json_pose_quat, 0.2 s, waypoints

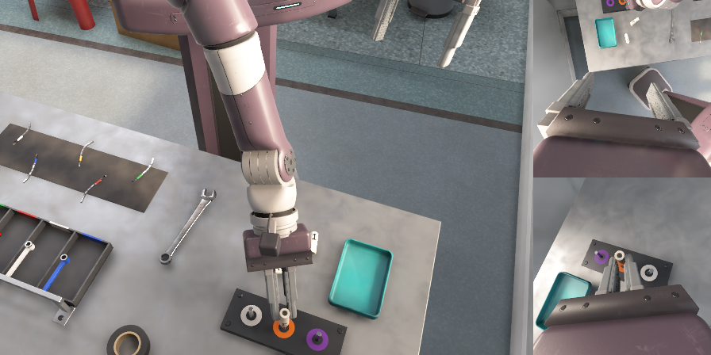R 592 -41 61, 70 -6 -72, -9 -100 -1, 14. L 342 204 313, 31 -31 -90, -77 -63 -5, 94. Camera 822 -120 738, -57 13 -81, 22 97 0
{"right": {"position": [0.592, -0.041, 0.061], "rotation": [0.014, 0.925, -0.041, 0.377], "gripper": 0.014}, "left": {"position": [0.342, 0.204, 0.313], "rotation": [0.073, 0.878, -0.423, 0.211], "gripper": 0.094}}

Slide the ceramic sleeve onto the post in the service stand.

{"right": {"position": [0.592, -0.041, 0.059], "gripper": 0.000}}
